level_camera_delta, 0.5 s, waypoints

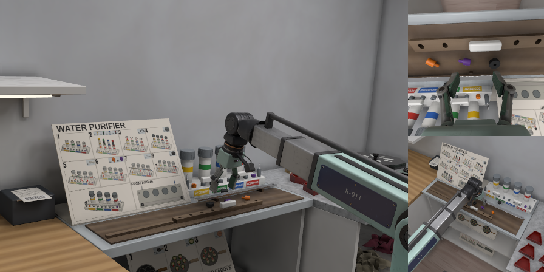R 86 427 1498, -16 97 20, -77 0 -64, 69. Base. Camera 495, 1 17 99, 100 -6 0

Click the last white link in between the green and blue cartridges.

R515504449500500500500 B500500500
